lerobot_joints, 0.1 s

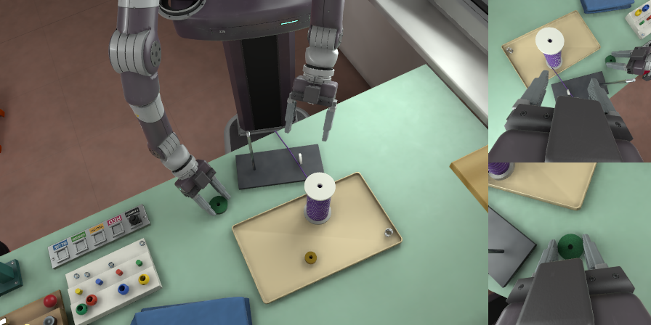R joints 17 57 56 63 -66 -39 5, 469 -176 19, 46 47 -76, 71 -70 0, 50. L joints -15 -5 74 103 -11 -33 3, 403 74 213, 59 -26 -76, -40 -91 0, 79. Torso joints 802. Base. Camera 972 -35 1089, -50 -5 -87, 9 99 -11
{"right_j1.pos": 16.5, "right_j2.pos": 57.3, "right_j3.pos": 56.0, "right_j4.pos": 62.8, "right_j5.pos": -66.2, "right_j6.pos": -39.1, "right_j7.pos": 5.5, "right_grip.pos": 53, "left_j1.pos": -14.9, "left_j2.pos": -4.6, "left_j3.pos": 73.7, "left_j4.pos": 103.5, "left_j5.pos": -11.0, "left_j6.pos": -33.1, "left_j7.pos": 2.5, "left_grip.pos": 84, "t1.pos": 801.7, "forward.pos": 0.0, "left.pos": 0.0, "turn_left.pos": 0.0}

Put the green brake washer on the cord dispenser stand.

{"right_j1.pos": 16.5, "right_j2.pos": 55.5, "right_j3.pos": 56.3, "right_j4.pos": 64.2, "right_j5.pos": -66.2, "right_j6.pos": -39.0, "right_j7.pos": 5.5, "right_grip.pos": 52, "left_j1.pos": -14.9, "left_j2.pos": -4.6, "left_j3.pos": 73.7, "left_j4.pos": 103.6, "left_j5.pos": -11.0, "left_j6.pos": -33.1, "left_j7.pos": 2.5, "left_grip.pos": 84, "t1.pos": 801.7, "forward.pos": 0.1, "left.pos": 0.1, "turn_left.pos": 0.0}
